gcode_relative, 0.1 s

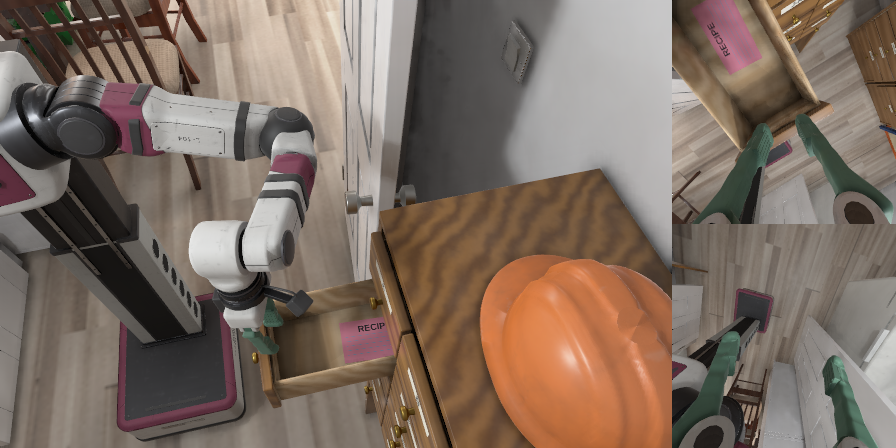R 271 -288 1381, 0 0 -100, 0 -100 0, 100. L 369 408 1146, 16 12 -98, 95 -28 12, 30. Camera 669 470 1863, -55 9 -83, 21 98 -3

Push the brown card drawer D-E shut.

T2 G91 G1 X-1.8 Y-18.7 Z-2.4 A-1.4 B-1.5 C-2.8 S15.8
